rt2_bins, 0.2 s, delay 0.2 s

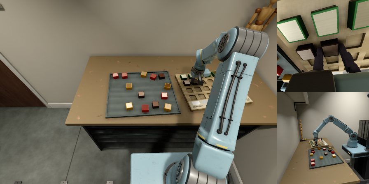R 601 -181 38, 0 -1 -100, 12 -99 1, 35. Base. Camera 16 183 662, 63 -1 -78, -2 -100 0

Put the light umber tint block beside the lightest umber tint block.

0 128 128 128 128 128 128 92 128 128 128
